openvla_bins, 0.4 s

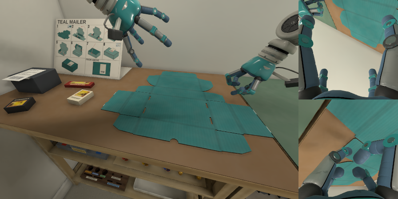R 311 -28 423, -35 72 60, -91 -41 -3, 6, tips 0 0 123, 19 0 91, 0 20 91, -19 0 91. L 8 -168 335, 69 35 63, -53 84 11, 126, tips 0 73 123, 73 0 123, 0 -73 123, -73 0 123. Base. Head 13 34. Camera 257, 0 -83 -56

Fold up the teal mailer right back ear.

128 128 128 128 128 128 11 128 128 128 128 128 128 128 128 128 128 128 128 134 180 131 90 89 179 255 128 128 128 128 128 128 128 128 128 128 128 128 128 128 128 128 128
